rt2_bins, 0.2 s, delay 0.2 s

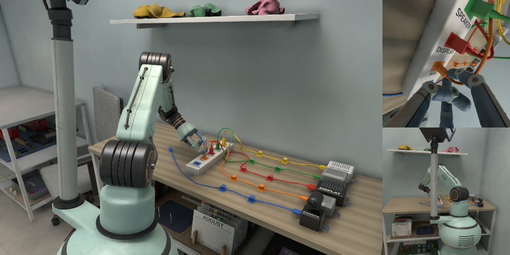R 455 110 69, 1 -77 -64, 0 -64 77, 18, tips 0 29 103, 9 6 148, -9 7 149. Base. Camera -431 -518 622, 73 57 -37, 60 -80 -3

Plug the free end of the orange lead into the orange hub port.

0 128 128 128 128 128 128 187 128 128 127 131 129 127 126 128 127 128 128 128
